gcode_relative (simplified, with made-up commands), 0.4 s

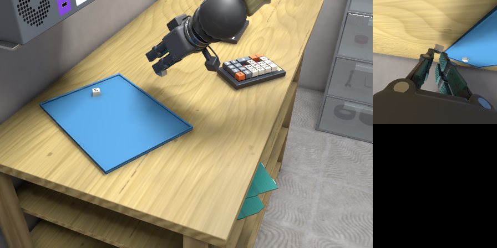R 813 -483 81, 64 -37 -67, 50 87 1, 15. Camera 555 317 539, 19 -77 -61, -97 -25 1

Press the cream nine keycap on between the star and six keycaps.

G91 G1 X-89.3 Y-59.4 Z-1.1 A0.1 B-0.2 C-10.3 S5.5
